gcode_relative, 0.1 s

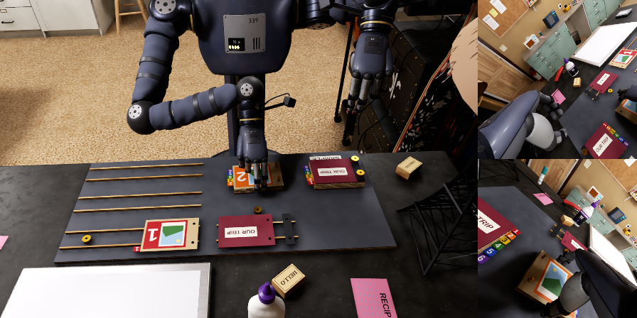R 482 18 793, 2 -2 -100, 100 4 2, 86, tips 15 -3 125, 24 98 126, 6 98 125, -10 42 56, -22 41 51. L 528 220 1048, 0 0 -100, -97 25 0, 26, tips 15 -26 124, 24 -67 125, 7 -67 125, -10 -41 66, -21 -39 60. Base. Camera 1180 -25 1491, -74 -1 -68, 2 100 -4

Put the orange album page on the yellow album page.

T1 G91 G1 X0.0 Y0.0 Z-0.5 A0.0 B0.0 C0.0 S88.4
T1 M100 (thumb) 0.3 -1.9 -0.2
T1 M100 (index) 0.0 1.9 -0.5
T1 M100 (middle) 0.0 2.2 -0.1
T2 G91 G1 X0.0 Y0.0 Z0.0 A0.0 B0.0 C0.0 S25.7
